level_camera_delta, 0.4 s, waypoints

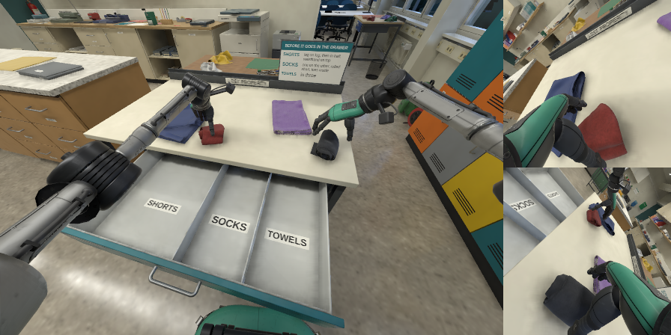R 283 367 501, 8 98 19, -93 0 37, 96, tips 15 -12 123, 21 106 124, 4 106 125, -12 107 122, -28 105 102. L -179 384 606, 0 100 0, 31 0 -95, 96, tips 15 12 123, 21 -106 124, 4 -106 125, -13 -107 122, -29 -104 102. Base. Head 6 36. Camera 1232, -1 73 68, 100 2 0

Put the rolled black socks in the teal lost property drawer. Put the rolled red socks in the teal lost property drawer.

R500572502501500500500t500501500i500500500m500499500r500500500l500500500 L500553501500500501500t500500500i500500500m500500499r500500500 B500500500 E499500
